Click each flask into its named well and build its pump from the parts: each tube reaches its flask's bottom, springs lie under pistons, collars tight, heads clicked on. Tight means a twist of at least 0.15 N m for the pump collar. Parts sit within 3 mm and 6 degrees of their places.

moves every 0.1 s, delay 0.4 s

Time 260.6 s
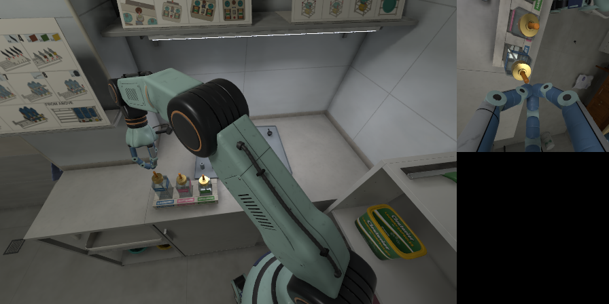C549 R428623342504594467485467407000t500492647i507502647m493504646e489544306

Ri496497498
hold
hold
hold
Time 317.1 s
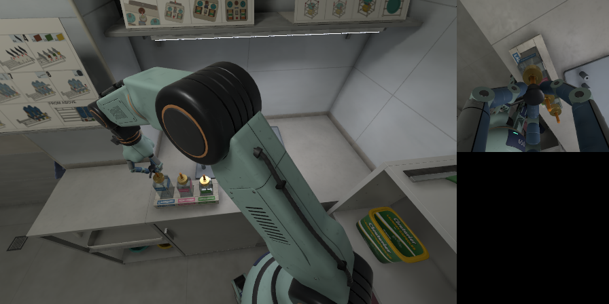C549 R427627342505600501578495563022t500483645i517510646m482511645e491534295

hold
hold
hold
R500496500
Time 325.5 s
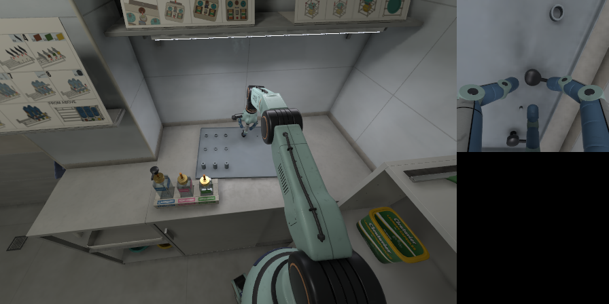C549 R524668439491599514521488597045t500469646i526515646m474515646e536584347

R495519503500499501500
R496518502500499501500
R498515501
R499512500
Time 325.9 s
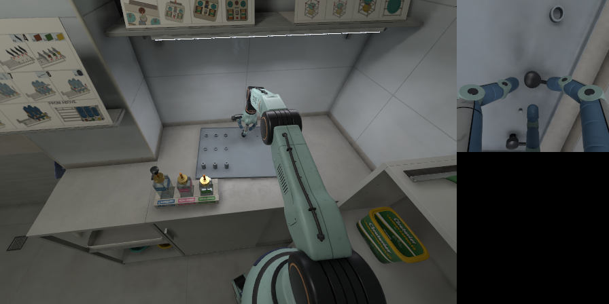C549 R523672440490599514520488597045t500469646i526515646m474515646e536588347

R500507500
hold
hold
Rt500504500i496498500m504498500
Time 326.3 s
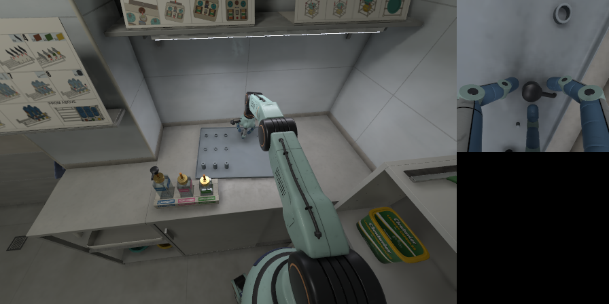C549 R522679440489598514520488597045t500469646i526515646m474515646e535594348

hold
Ri496498500m504498500
Rt500503500i496498500m504498500
Rt500503500i496498500m504498500
Rt500503500i496498500m504498500
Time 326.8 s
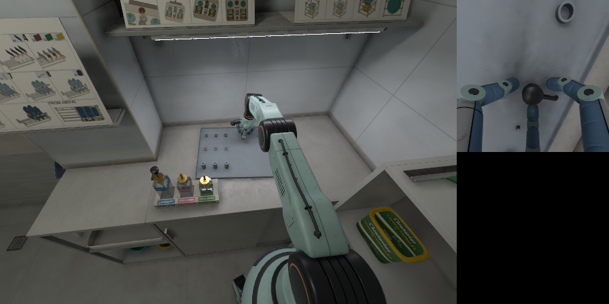C549 R522679440489598514520488597039t500472646i524514646m476514646e536594348

Rt500503500i496497500m504498500
Rt500503500i496497500m504498500
Rt500504501i500499500m499500500
Rt500505498i492495496m508495496
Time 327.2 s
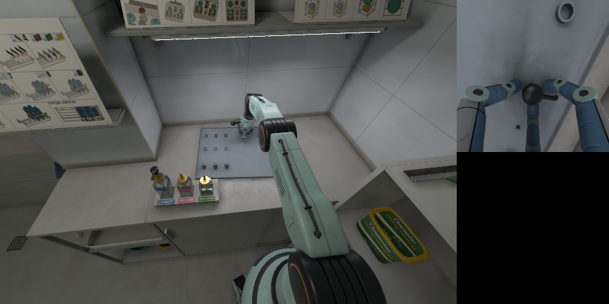C549 R522679440489598514520488597030t500476646i519512646m481511646e536594348

Rt500517491i476486485m524486485
Rt500528483i465480472m535480472
Rt500530481i463479469m536479469
Rm535480471
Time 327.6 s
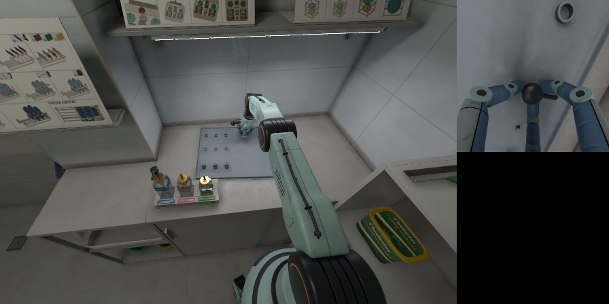C549 R522679440489598514520488597026t500478646i517510646m482510646e536594348

Ri464479470
hold
Rm535479471
R500498500
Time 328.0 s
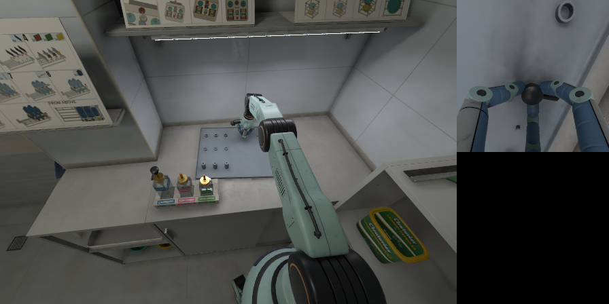C549 R522679440489598514520488597023t500480645i516510645m484510645e536594348

R500490500
R498481499
R493475491500496499500
R487472481500491498500
R481470472501481497500
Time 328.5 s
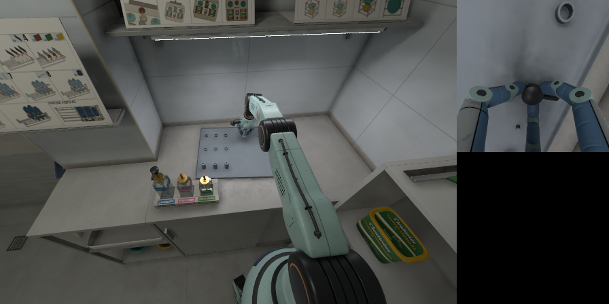C549 R522676440489598514520488597023t500480645i516510645m484510645e535593348

R475470466500471495500
R472471462500463493500
R471473460500458493500
R471474460499456493500
